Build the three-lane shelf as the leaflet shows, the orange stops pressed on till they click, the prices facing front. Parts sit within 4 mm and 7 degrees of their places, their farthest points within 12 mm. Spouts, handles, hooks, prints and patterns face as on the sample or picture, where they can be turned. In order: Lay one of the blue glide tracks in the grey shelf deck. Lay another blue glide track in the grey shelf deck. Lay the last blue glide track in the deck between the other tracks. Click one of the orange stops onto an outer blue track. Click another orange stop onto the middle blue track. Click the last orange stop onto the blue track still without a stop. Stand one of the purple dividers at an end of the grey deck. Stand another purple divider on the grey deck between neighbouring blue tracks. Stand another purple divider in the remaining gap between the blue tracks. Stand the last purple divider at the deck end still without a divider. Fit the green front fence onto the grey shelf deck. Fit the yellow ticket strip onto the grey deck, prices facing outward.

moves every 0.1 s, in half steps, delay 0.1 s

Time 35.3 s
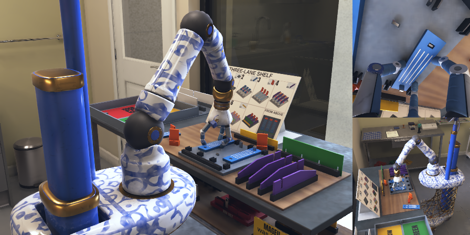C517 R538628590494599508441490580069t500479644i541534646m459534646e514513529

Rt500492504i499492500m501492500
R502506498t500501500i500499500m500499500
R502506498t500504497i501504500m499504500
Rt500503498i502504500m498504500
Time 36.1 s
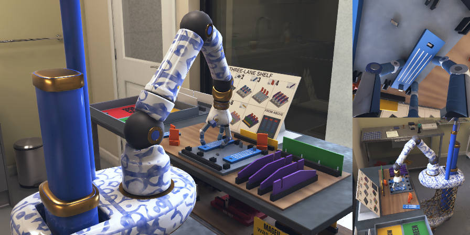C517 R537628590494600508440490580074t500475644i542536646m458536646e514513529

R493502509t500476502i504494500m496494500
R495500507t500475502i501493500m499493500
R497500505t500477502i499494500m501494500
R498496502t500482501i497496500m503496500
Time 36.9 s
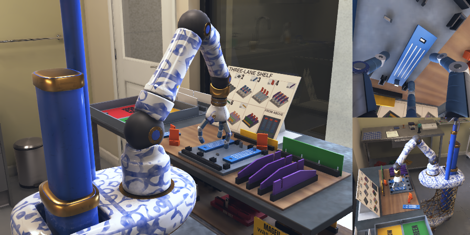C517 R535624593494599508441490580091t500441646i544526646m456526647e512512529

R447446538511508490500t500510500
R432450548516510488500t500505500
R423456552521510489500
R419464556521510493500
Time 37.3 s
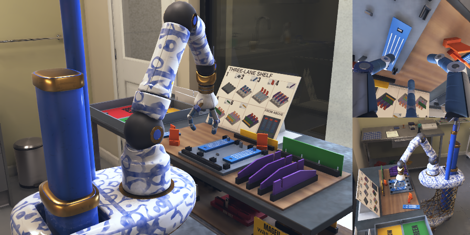C517 R522611602504598519445486582077t500453647i540523646m460523647e498505525

R417472558518510497500
R418482560508510503500
R416492563497510508500
R414504565486510512500
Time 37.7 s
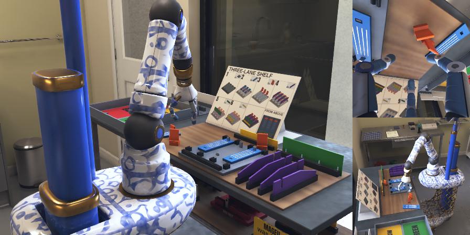C517 R504606616506596527452479585077t500453647i540523646m460523647e491506530

R417512567477510511500
R422522562473508508500
R427532555473508506500e473570595
R445544542478506503500
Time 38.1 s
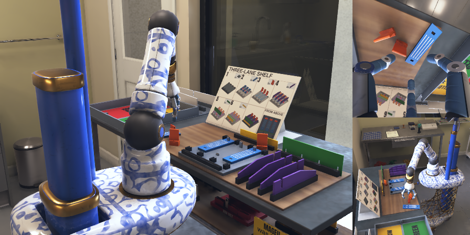C517 R488608628501599512459490590076t500453647i540523646m460523647e489515545

R464552527486504502500
R482556515494502501500
R495552505
R498536502
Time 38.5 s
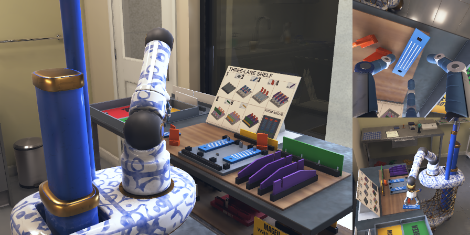C517 R479621634500600499462501592076t500453647i540523646m460523647e485528560

R500522500
R500512500
hold
hold
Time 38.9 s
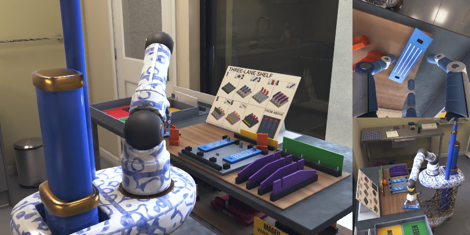C517 R479625634500600499462501592076t500453647i540523646m460523647e485529561

hold
hold
R500506500
R500514500500502500500
R502522500
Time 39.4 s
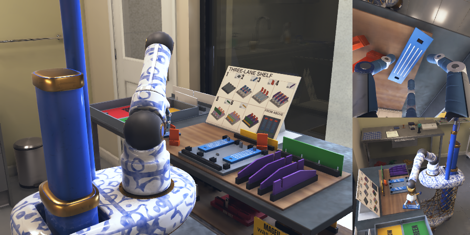C517 R479627635500600499462500593076t500453647i540523646m460523647e485530561

R502528500
R500524500
R500514500
R500506498
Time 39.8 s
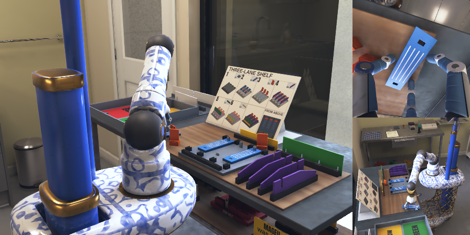C517 R479631635500600499463501593076t500453647i540523646m460523646e485532562

hold
hold
Rt500517500
hold
R500504500
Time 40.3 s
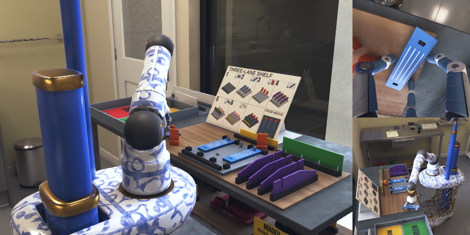C517 R480631634500600499463501593074t500458648i540523647m460523646e485532562

hold
Rt500508499
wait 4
Rt500518497
Rt500521496
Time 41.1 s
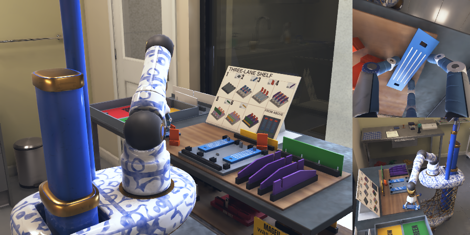C517 R480631634501600498463502593069t500464648i540523646m460523646e485532563

Rt500522494
Rt500523492m500498500
Rt500525490
Rt500525489
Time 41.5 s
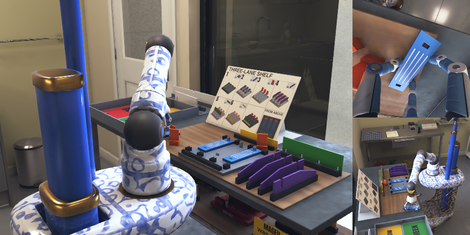C517 R480631634501600499463502593068t500471647i540528646m460527646e485532563

hold
hold
hold
R498498502
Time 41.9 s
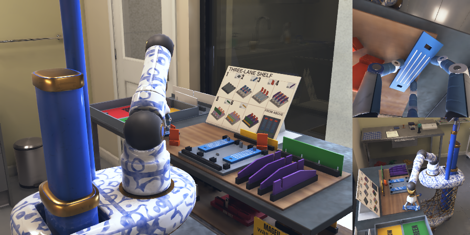C517 R480632634500600500463500593068t500475646i540531646m460531646e485532562

R498488502
R500468502
R502448498t500494502
R505434495502500500500t500490502
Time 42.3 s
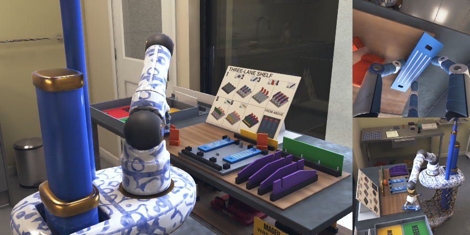C517 R480627635500600500463500593069t500477645i540533646m460533646e485529560

R510426488504498499500t500488503
R527428474510496499500t500495501
R545438459518496497500t500504499
R561450445524494497500t500514496
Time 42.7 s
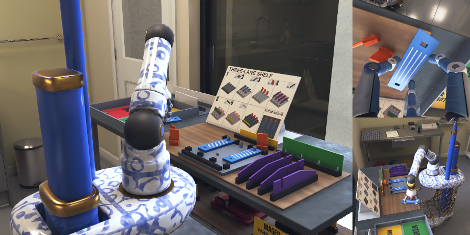C517 R482613632501600504461497592070t500464649i540524647m460525647e486521553

R571458435525492494500t500521494
R577464430525492490500t500525491
R577470430523492489500t500525490
R579478430514492488500t500524489
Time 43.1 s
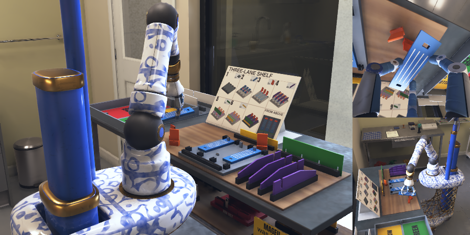C517 R499603617505597526455479587068t500474647i540530647m460530647e489503527

R581486430505492489500t500521490
R581496432497494490500t500518492
R579504432489494494500
R581512432481492497500
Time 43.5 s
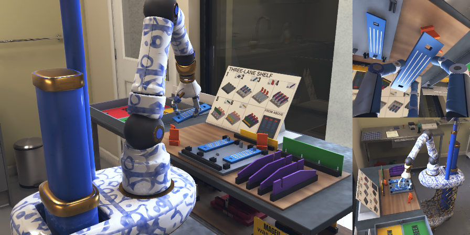C517 R515601604510595530449479583069t500477645i540533646m460533646e489500517

R581518434476492501500
R580526436473492506500
R578532436473492508500
R569538444477494509500
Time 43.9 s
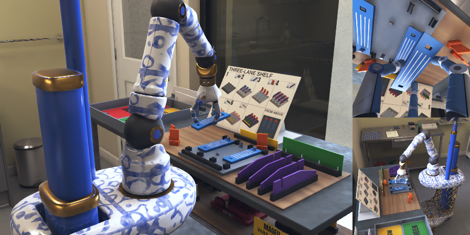C517 R535606586507599512443493582069t500477645i540533646m460533646e498502518

R558544453481494509500
R540548468487496506500
R524546482492498503500
R511534490
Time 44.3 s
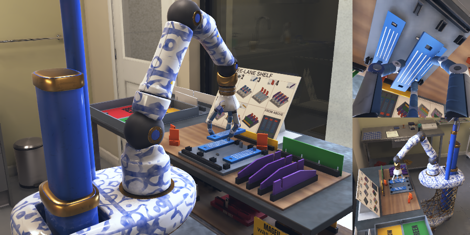C517 R545616577500600500440500580069t500477645i540533646m460533646e508507522

R502522498
R498510500
R500504500
hold
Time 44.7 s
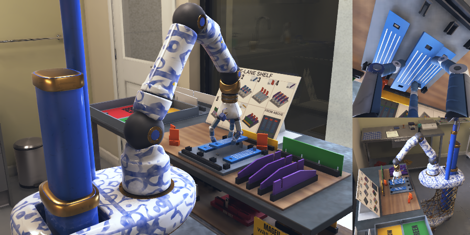C517 R546620576500600500440500580069t500477645i540533646m460533646e509508523

hold
hold
R502500498505502503500
R503502493507502505500
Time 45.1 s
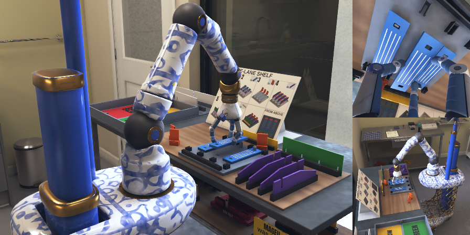C517 R546620576500600500440500580069t500477645i540533646m460533646e509508523

R505506493507500505500
R503510495507500503500
R502514498
R500518500
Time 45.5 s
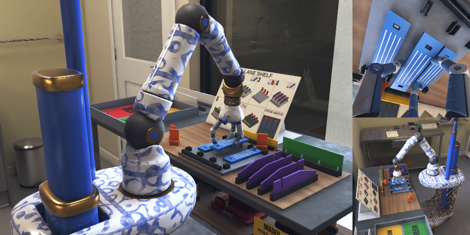C517 R547622575497600505441494580069t500477645i540533646m460533646e511508521

R500522500
R500524500
R500522500
R500516500
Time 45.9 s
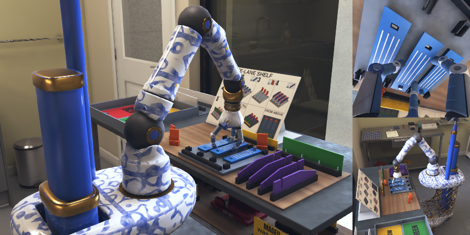C517 R547627575496600505441494580069t500477645i540533646m460533646e513510523

R500508498
hold
Rt500495502
Rt500490503
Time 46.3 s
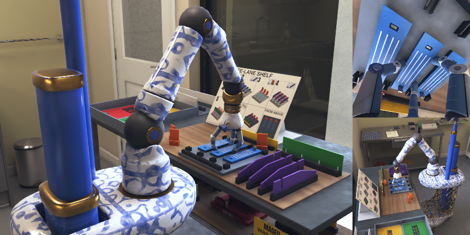C517 R547628575497600505441494580069t500478645i541533646m460534646e513510524

Rt500492503i499492500m501493500
R502504500t500501500i500499500m500499500
R502502498t500504499i501503500m500504500
R502502500t500503499i502504500m498504500
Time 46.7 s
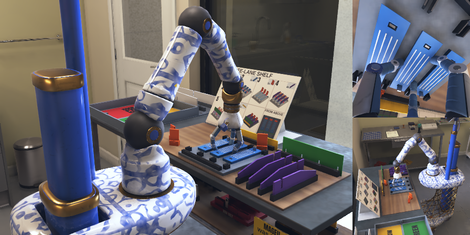C517 R547628576497600505441494580070t500474646i540532646m460533646e513510524

R498502502t500501499m497502500
R497500507t500499500i503502500m497501500
R495500507t500493500i507501500m494501500
R493500509t500485500i507498500m494498500
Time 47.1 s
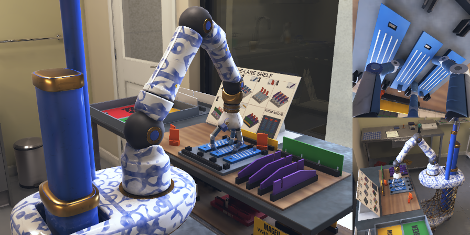C517 R546628576497600505441494580077t500472646i544535647m457535647e513511524

R493500509t500477500i504495500m495495500
R495500507t500477500i501494500m498494500
R497498505t500481500i499495500m501495500
R500490502i497496500m503496500
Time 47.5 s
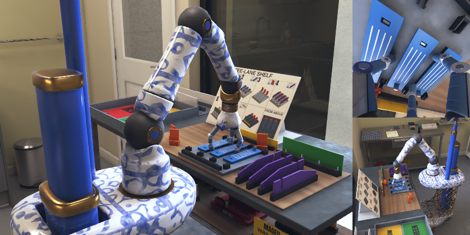C517 R545628578497600505441494580091t500453645i548530647m452530647e513511525

R502480498i497497500m503496500
R501474496i497497500m504497500
R501476496t500496501i497497500m504497500
R502484500t500506501i496497500m504497500
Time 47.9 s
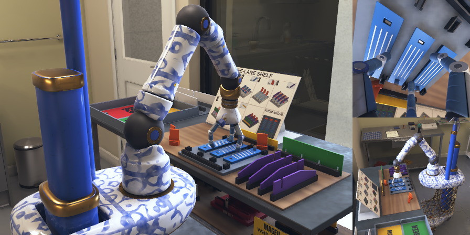C517 R545623578497600505441494580091t500443646i545526647m456526647e511509523

R500494500t500510501i496498500m504497500
Ri497498500
Rt500505500i498499500
R500498500i498499500m502499500
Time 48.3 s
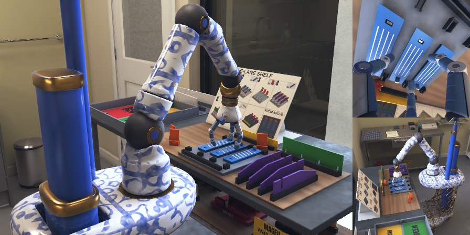C517 R545622578497600505441494580078t500453647i541524647m460523647e511509523

R498494502t500506500i493496500m507496500
R496488503500504500500t500511500i490494500m510494500
R485480508502510498500t500512500i490494500m510494500
R470474516505516495500t500512500i490494500m511494500
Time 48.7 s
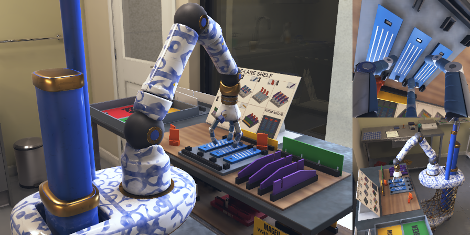C517 R543620579497600506443494582058t500463647i533519647m468518647e508507522

R449474527511528492500t500512500i489494500m511494500
R433478538515538492500t500512500i489494500m511494500
R421482544518542495500t500506500i495497500m504498500
R416484546518544499500t500508497i490494496m510494496
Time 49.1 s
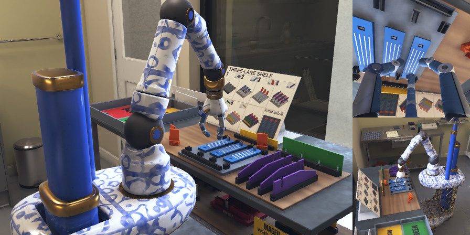C517 R530615587506599515466488593032t500476647i521512647m479512647e497503520

R416486548513546504500t500502500i498499500m502499500
R418486548504546512500t500504499i495497498m506497498
R420486548494544515500t500512495i485491492m515491492
R422488548486542516500t500499500i501500500m499500500
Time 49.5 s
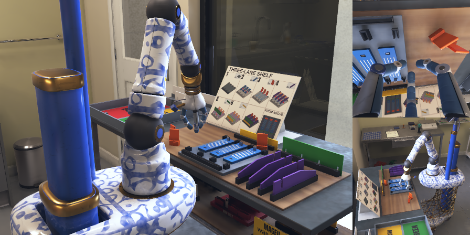C517 R512612598506598516501484599016t500483645i514508644m487508644e490502524

R428492545482540515500t500506498i492496497m507496497
R437496539481538511500t500494504i508505505m492505505
R450504531485530506500t500502500i497499500m503499500
R467514521490518503500t500495502i506504503m493504503
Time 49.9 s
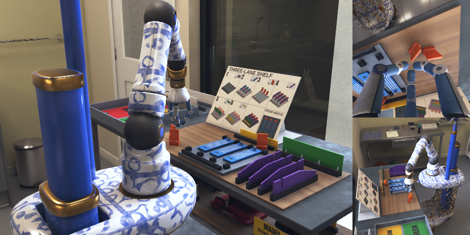C517 R498611606501600502529498596015t500483645i513508645m487507645e487507535

R483516510494508503500t500497501i504502502
R494514503498504502500m495503502
R498508500
R500502500
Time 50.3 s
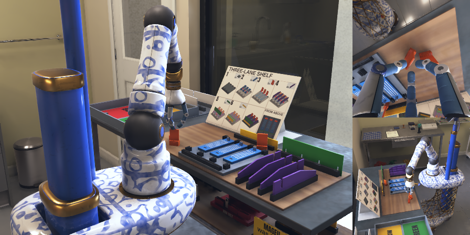C517 R495614607500600499533501594022t500480646i516510646m483510646e487509538

hold
hold
R500506500
R502514500500498500500
R502526500
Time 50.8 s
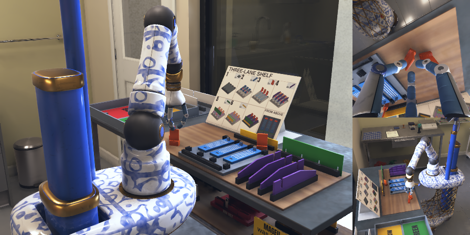C517 R495615607500600499533501595023t500480646i517510646m483510646e487509539

R502534500
R500538500
R500536500
R500526500
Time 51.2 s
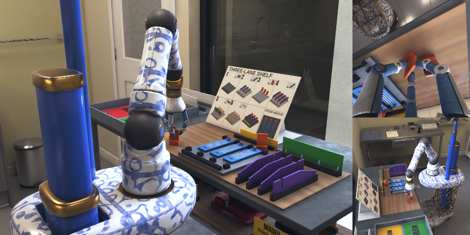C517 R496623607500600499532501595023t500480646i517510646m483510646e488512542

R500514500
hold
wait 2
R500502498t500505500i496498500m504498500
R500504498
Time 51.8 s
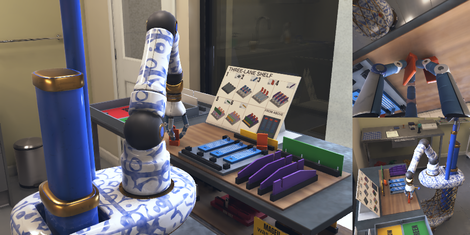C517 R496625607500600499532501595023t500480646i517510646m483510646e488513544

Rt500505500i496498500m504497500
R500502500t500505500i496497500m504497500
Rt500505500i496497500m504497500
Rt500505500i496497500m504498500
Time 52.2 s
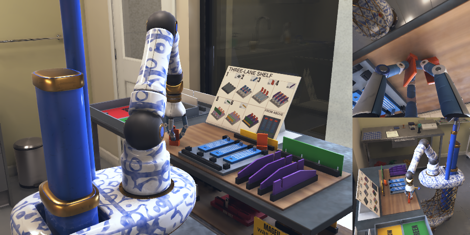C517 R496626607500600499532501595011t500487647i512507647m488507647e489513544

Rt500499500i499500500m505497500
R500498500i500500499m505497499
R500494500m506496499
R500486500t500503499i498498499m502498499
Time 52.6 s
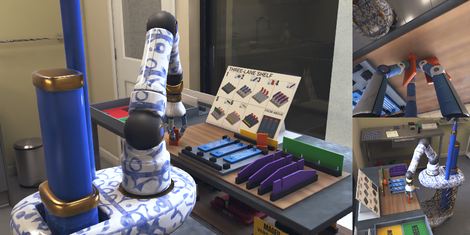C517 R496626607500600499532501595009t500485647i511507647m492505647e488513543

R502470498502500500500t500514494i486492492m512492492
R506456497t500523487i475485482m523486481
R522450497506506499500t500527482i471482475m529482473
R544452494512514496500i474483478
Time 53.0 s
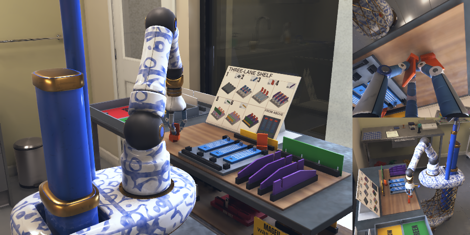C517 R498617607500600502534498594001t500489646i506505644m495505646e488509538

R569464490520522495500i475483478m527481475
R587478487523528495500t500525484
R597488486520532495500i476482478
R601492485514532496500
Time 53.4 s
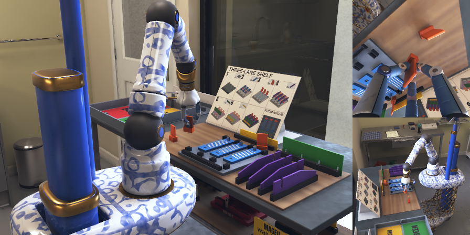C517 R516612605506598516552483584001t500489646i506505644m495505645e490505530

R604492489502532502500
R605492489491534507500
R600496492483532510500m526480475
R592498493479528511500
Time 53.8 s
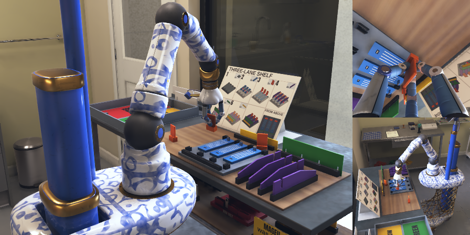C517 R538610602505599510572489569001t500489646i506505644m495505645e499509534

R572508494483522509500
R550516495487516506500
R524516497492508503500i476481478m525479476
R508514499
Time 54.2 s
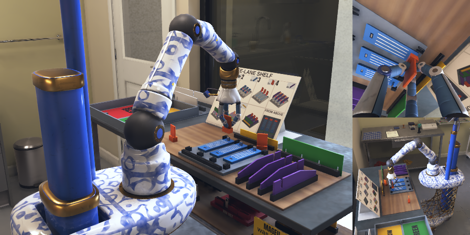C517 R550612601500600500580500560001t500489646i506505644m495505645e506516540

R502510500
hold
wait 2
Ri477481479
R500500500
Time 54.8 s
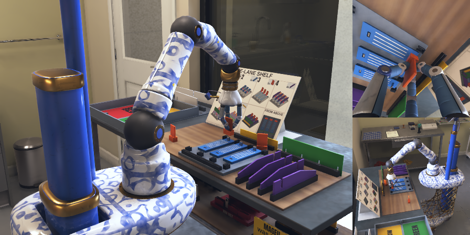C517 R550614601500600500580500560001t500489646i506505644m495505645e507517541

R500502500498500500500
R500506498494498501500
R500510498
R500514500496498501500
R500514500t500525483i478480479m524479476e498508512
